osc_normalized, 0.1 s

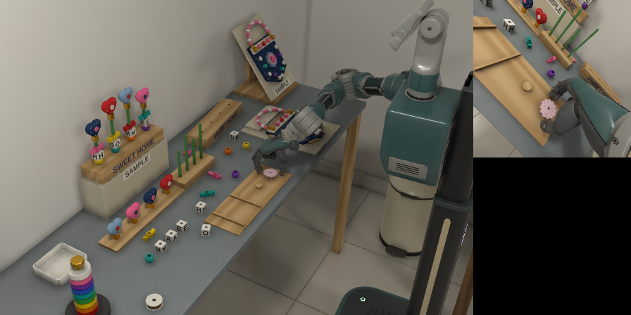R 462 34 28, 0 -1 -100, 98 20 0, 56, tips 15 11 124, 24 82 126, 6 82 125, -10 40 66, -21 39 60. Base. Camera -147 1460 1155, 38 -73 -57, -89 -46 0

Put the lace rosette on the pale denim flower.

[0.000, 0.001, -0.007, 0.000, 0.000, 0.000, -0.17, 0.000, 0.000, 0.000, 0.000, 0.000, 0.000, 0.000, 0.000, 0.000, 0.000, 0.000, 0.000, 0.000, 0.000, 0.000, 0.000, 0.000, 0.000]
